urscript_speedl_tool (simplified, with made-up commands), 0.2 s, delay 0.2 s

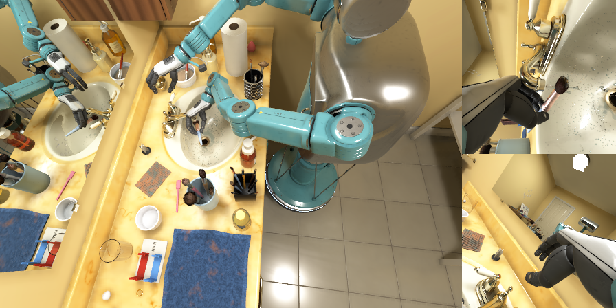R -314 655 575, -38 89 -25, -83 -45 -34, 38, tips 15 21 124, 21 73 125, 5 74 125. L -213 842 498, 2 78 -63, 95 19 26, 9, tips 15 -34 124, 21 -59 125, 4 -59 126. Base. Camera 859, -7 91 41, 100 8 0

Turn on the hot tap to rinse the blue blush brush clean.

right: speedl(in_tool([0.000, 0.000, 0.000, 0.00, 0.00, 0.00]), a=5)
right: rq_move(154)
right: set_thumb([0.000, 0.000, 0.000])
right: set_index([0.000, 0.000, 0.000])
right: set_middle([0.000, 0.000, 0.000])
left: speedl(in_tool([0.000, 0.000, 0.000, 0.00, 0.00, 0.00]), a=5)
left: rq_move(255)
left: set_thumb([0.000, 0.000, 0.000])
left: set_index([0.000, 0.000, 0.000])
left: set_middle([0.000, 0.000, 0.000])
set_base([0.000, 0.000, 0.00])
